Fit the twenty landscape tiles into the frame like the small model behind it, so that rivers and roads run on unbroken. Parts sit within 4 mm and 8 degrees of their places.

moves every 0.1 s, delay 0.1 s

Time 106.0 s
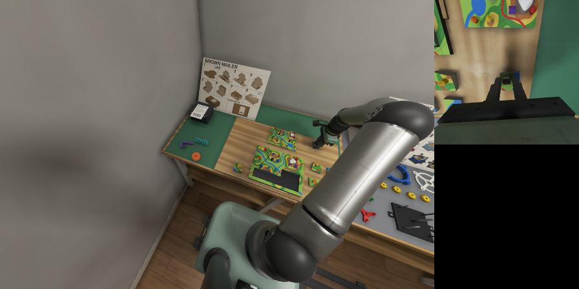C557 R642675362500600500529500596015e599562304

hold
R500495500
R500487500
R496478497500507500500
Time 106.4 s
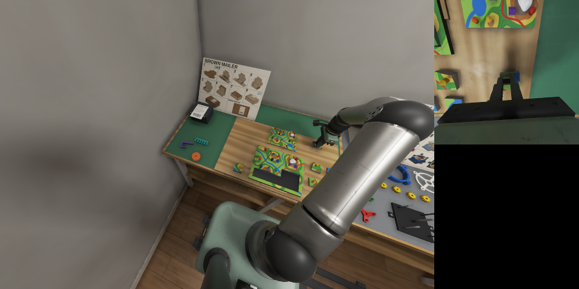C557 R642674362500600500529500596015e599562304

R490471491500519500500e481476494
R482472485500531500500
R475481480500543500500
R473491477500550501500
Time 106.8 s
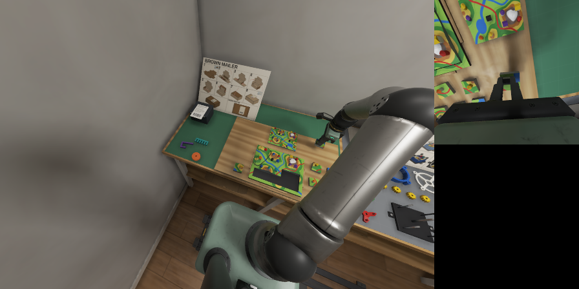C557 R637662357501600500561499580015e592552301

R472497477500551501500
R471499476499551500500
R471500476499552500500
R471500476500552500500
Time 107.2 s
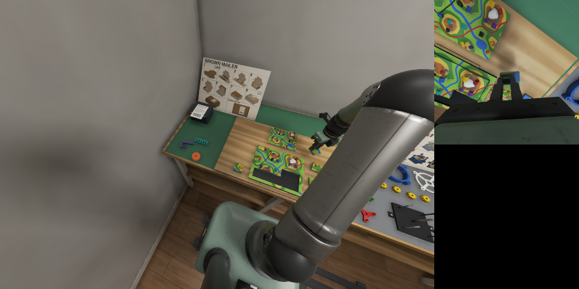C557 R624661347500600500599499514015e579542299

R472500476500552501500
R471499477500552501500e470488498
R472500477499551500500e470489498
R471500476499551500500e472490495
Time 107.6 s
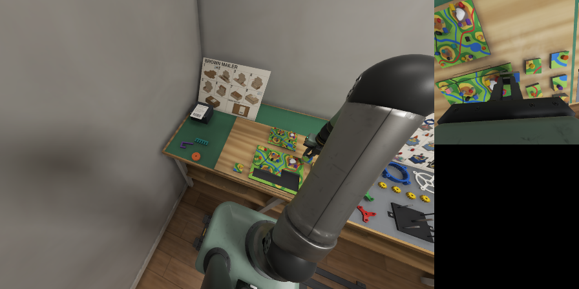C557 R611661336500600500579500439015e566536297

R472500476500552500500
R471500477500552500500
R471501477500551501500
R475507479500546501500
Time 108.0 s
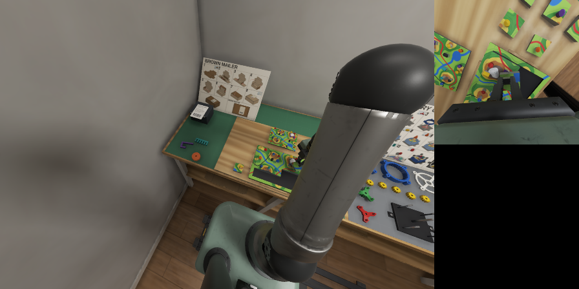C557 R599661326500600500512500401015e554532294

R480517483499537500500
R487519489499525500500
R493514494500512500500
R498508497500504500500
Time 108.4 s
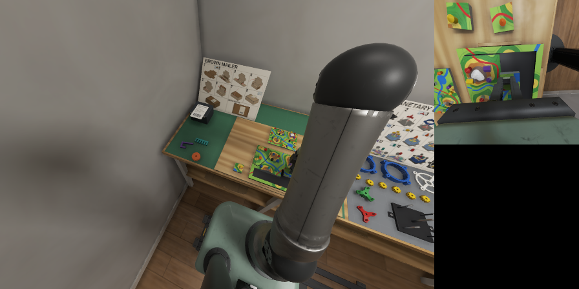C557 R591667319500600500464500407015e549532295

R499504500
hold
hold
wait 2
R500502500
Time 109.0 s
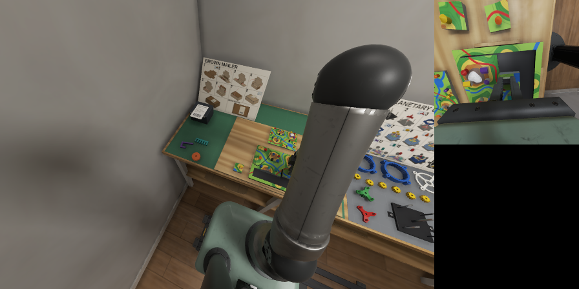C557 R590669319500600499462499407015e549533297

R500504500501499500500
R500506500
R500508500
R499509502
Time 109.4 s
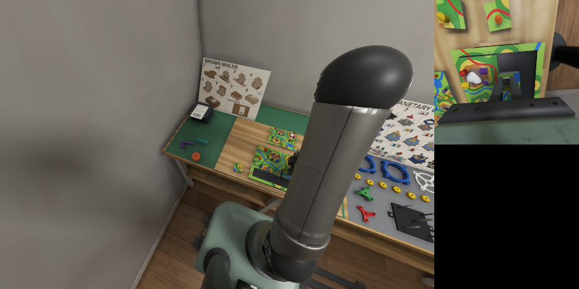C557 R590671319500600500463500407015e551533297

R498508504
R499506503
R499504502
R500502501
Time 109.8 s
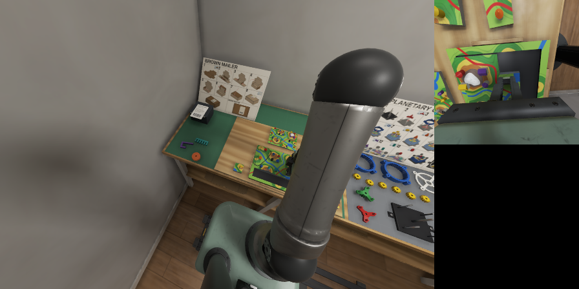C557 R590674320500600500463500407015e552535300

hold
hold
R500501501500500500510
R500501501500500500507
hold
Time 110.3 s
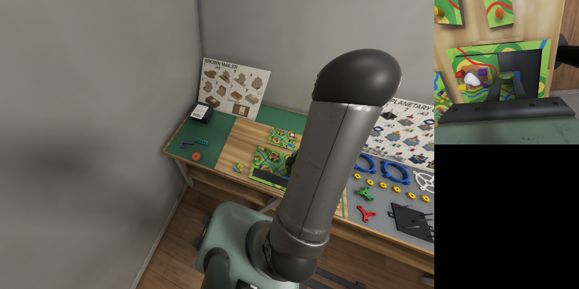C557 R590675320500600500463500407024e552536300

hold
R500495499
R500487500
R491481501
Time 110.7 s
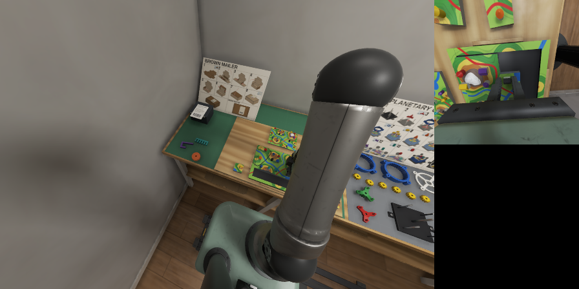C557 R590673320500600500463500407022e552535300

R477479503
R460483505500499500500
R446492507
R437498508
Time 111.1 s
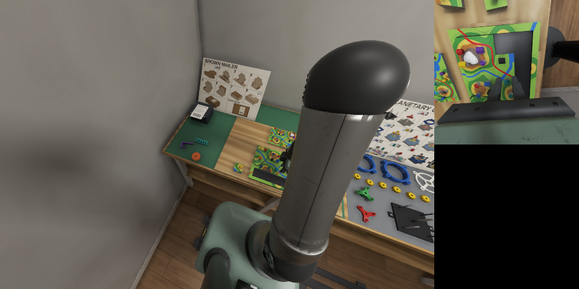C557 R577665322500600500464500407022e542530292

R435500508500499500500e462499487
R435500508
R436500508500499500500
R442501507
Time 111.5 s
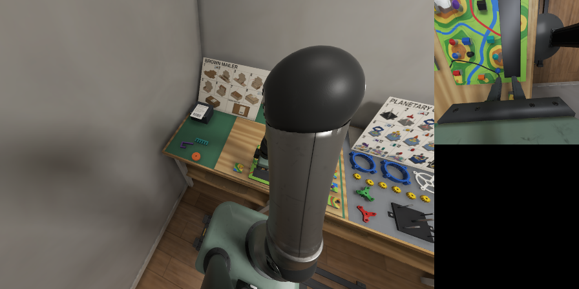C557 R548665326500600500465500406022e526529286

R453502506500499501500
R469504504
R485504502
R495504501
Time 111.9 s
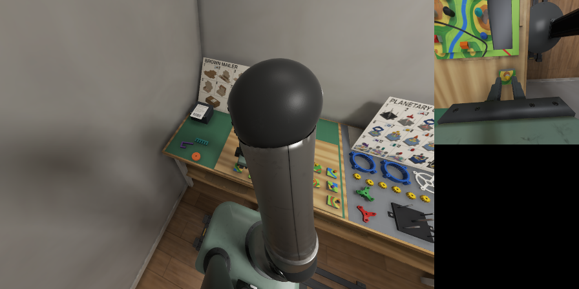C557 R531666328500600500466500406022e516530283

hold
R500501500
hold
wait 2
R500504500
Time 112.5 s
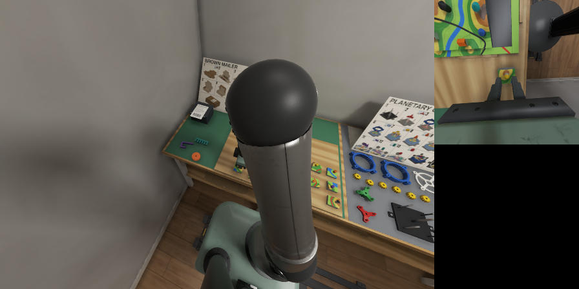C557 R530667328500600500466500406022e515531284

R500508499
R500511499
R500512499
R500511500
